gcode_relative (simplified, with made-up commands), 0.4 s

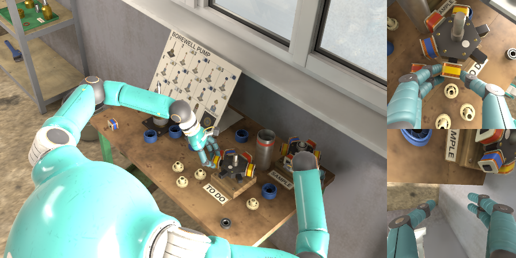R 632 -289 847, 45 -2 -89, 89 6 45, 62, tips 0 -40 145, 12 39 147, -12 39 147. L 532 37 847, 25 -43 -87, -88 -48 -1, 27, tips 0 22 144, 12 -24 146, -12 -21 146. Base. Camera -321 -591 1960, 56 48 -67, 65 -76 0

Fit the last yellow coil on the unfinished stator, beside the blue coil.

T1 G91 G1 X0.0 Y0.0 Z0.0 A0.0 B0.0 C0.0 S62.3
T2 G91 G1 X6.2 Y-14.9 Z-0.7 A0.0 B0.0 C0.0 S12.8
